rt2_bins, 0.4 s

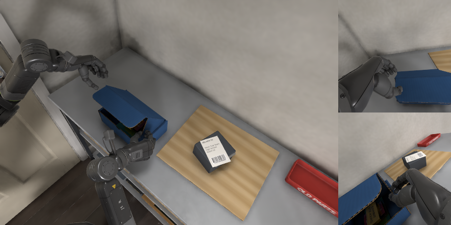R 588 0 133, 66 54 -52, 63 -78 0, 6, tips 15 33 124, 21 55 126, 4 52 124, -12 48 122, -27 51 109. L 591 215 261, 17 -37 -91, -95 -32 -4, 43, tips 15 -18 124, 21 -76 125, 4 -75 125, -12 -75 121, -28 -77 110. Base. Camera 311 -314 856, 46 35 -81, 65 -76 4

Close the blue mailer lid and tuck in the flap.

0 128 128 128 128 128 128 255 128 128 128 128 128 128 128 128 128 128 128 128 128 128 128 132 77 123 164 152 96 141 128 128 128 128 128 128 128 128 128 128 128 128 128 128 128 128 128 128
